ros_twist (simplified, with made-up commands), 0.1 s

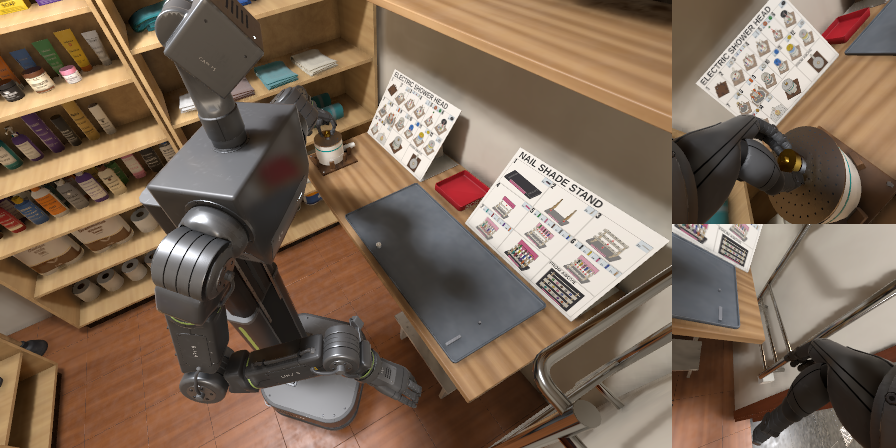R 380 -199 138, 0 0 -100, 100 0 0, 81, tips 13 -10 103, 18 89 104, 3 90 105, -11 90 102, -24 88 86. L -48 693 145, -1 -2 -100, -83 -55 2, 29, tips 15 -19 105, 20 -61 106, 6 -60 105, -9 -35 48, -18 -34 43. Base. Camera 399 -407 925, -26 60 -75, 96 27 -11

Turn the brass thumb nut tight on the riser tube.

right_twist: {linear: {x: 0.000, y: 0.000, z: 0.000}, angular: {x: 0.00, y: 0.00, z: 0.00}}
right_gripper: {position: 0.081}
right_thumb: {thumb_x: 0.000, thumb_y: 0.000, thumb_z: 0.000}
right_index: {index_x: 0.000, index_y: 0.000, index_z: 0.000}
right_middle: {middle_x: 0.000, middle_y: 0.000, middle_z: 0.000}
right_ring: {ring_x: 0.000, ring_y: 0.000, ring_z: 0.000}
right_little: {little_x: 0.000, little_y: 0.000, little_z: 0.000}
left_twist: {linear: {x: -0.001, y: 0.003, z: -0.002}, angular: {x: 0.02, y: 0.07, z: 1.94}}
left_gripper: {position: 0.030}
left_thumb: {thumb_x: -0.011, thumb_y: 0.002, thumb_z: 0.000}
left_index: {index_x: 0.000, index_y: 0.000, index_z: 0.000}
left_middle: {middle_x: 0.000, middle_y: 0.000, middle_z: 0.000}
left_ring: {ring_x: 0.000, ring_y: -0.010, ring_z: 0.020}
left_little: {little_x: 0.000, little_y: 0.000, little_z: 0.000}
cmd_vel: {linear: {x: 0.000, y: 0.000}, angular: {z: 0.00}}
